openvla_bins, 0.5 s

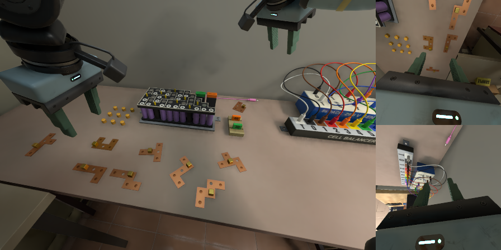R 268 -225 378, 53 39 75, -45 -62 64, 44. L -222 -13 282, -25 64 72, -25 68 -69, 60. Base. Camera 1168, 0 -72 -70

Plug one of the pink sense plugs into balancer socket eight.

128 133 139 128 128 128 92 128 128 128 128 128 128 139 128 128 128
